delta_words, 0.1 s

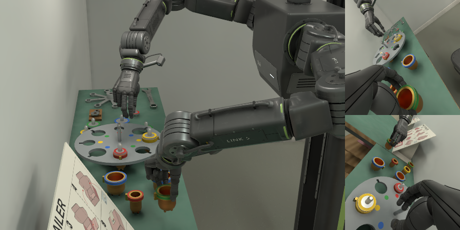R -114 503 1196, -1 100 -1, -22 -1 -97, 24, tips 12 21 104, 20 58 105, 5 57 105, -9 34 55, -18 33 49. L -7 541 853, 1 100 -1, 40 -1 -92, 43, tips 13 -12 104, 20 -67 105, 5 -68 105, -8 -33 50, -18 -33 45. Base. Camera 1419, 0 39 92, 100 -1 0

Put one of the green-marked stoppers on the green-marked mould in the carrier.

R right 12 down 13 away 62 tipaway 0 open 1t500500500i500500500m500500500r500501500l500500501 L left 9 up 20 away 34 ccw 16 close 15t501484497i499508499m500509498r500500499l500499499 B500500500
